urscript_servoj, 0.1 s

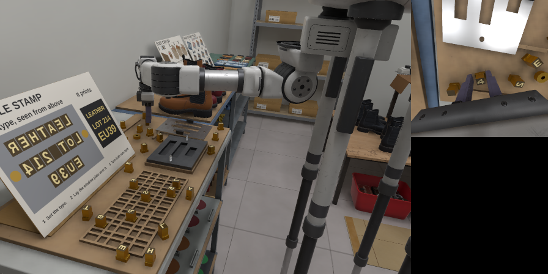R joints -25 89 95 86 90 85 96, 785 -174 40, -1 0 -100, -40 92 0, 29. Torso joints 674. Base. Camera 268 891 502, 22 -88 -42, -96 -27 6
servoj([-0.4391, 1.5571, 1.6612, 1.5000, 1.5743, 1.4842, 1.6698])
rq_move(188)
set_torso([0.674])
set_base([0.000, 0.000, 0.0000])

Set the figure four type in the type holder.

servoj([-0.4396, 1.5580, 1.6604, 1.5005, 1.5741, 1.4845, 1.6697])
rq_move(255)
set_base([0.000, 0.000, 0.0001])
